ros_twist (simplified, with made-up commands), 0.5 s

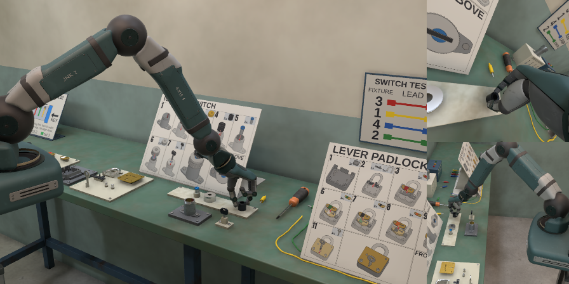R 619 -228 33, 0 0 -100, 92 -40 0, 11, tips 15 28 125, 15 64 126, 7 44 74. Camera -310 -1100 650, 65 69 -32, 73 -68 -1

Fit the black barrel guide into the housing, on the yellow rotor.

twist: {linear: {x: -0.020, y: 0.014, z: 0.046}, angular: {x: -0.01, y: -0.03, z: 0.00}}
gripper: {position: 0.000}
thumb: {thumb_x: 0.002, thumb_y: 0.010, thumb_z: -0.003}
index: {index_x: 0.004, index_y: -0.011, index_z: -0.003}
middle: {middle_x: 0.000, middle_y: 0.000, middle_z: -0.009}
